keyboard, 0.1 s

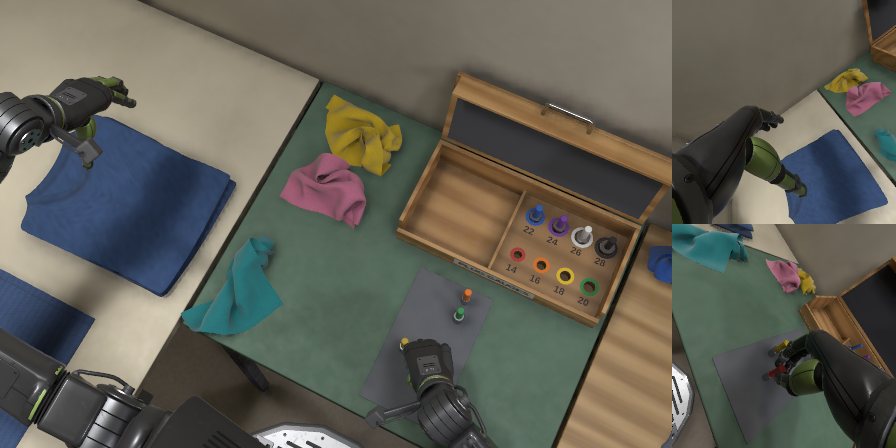R 77 1461 264, 1 100 0, -15 0 99, 3, tips 15 40 124, 24 60 125, 6 56 125, -10 40 58, -21 39 52. L -402 1146 583, 0 100 0, -45 0 -89, 96, tips 15 12 123, 21 -106 124, 4 -106 125, -13 -107 122, -28 -104 102. Base. Camera 2371, -4 94 35, 100 4 0

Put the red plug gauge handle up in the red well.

R> x3 middle 0 2 0
